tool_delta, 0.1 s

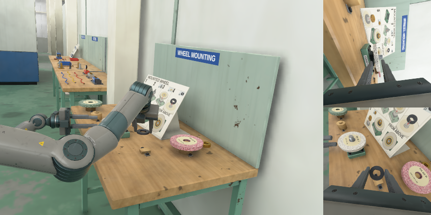R -52 387 1032, 3 77 64, 100 1 -5, 55. L -305 425 1193, 97 1 23, 1 -100 0, 32. Base. Camera 490, 2 26 96, 100 -7 0

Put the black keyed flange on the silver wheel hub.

R545469502486500517490 L500499488500500500500 B500500500
